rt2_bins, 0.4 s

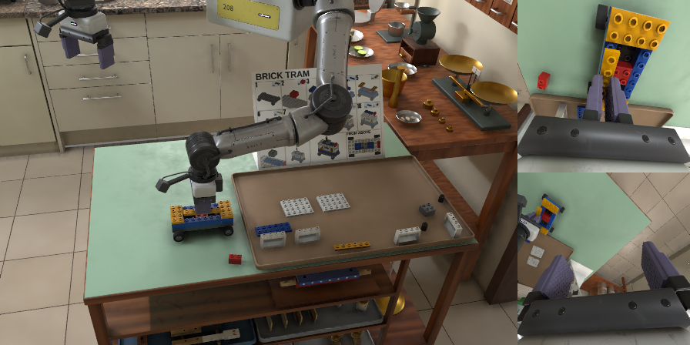R 593 -140 437, 0 0 -100, 0 -100 0, 94. L 582 153 94, 1 -3 -100, -76 -65 1, 8. Base. Camera 1385 711 958, -71 -36 -61, -47 88 4

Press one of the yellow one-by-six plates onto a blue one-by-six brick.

0 128 128 128 128 128 128 0 128 127 121 128 127 126 255 128 128 128
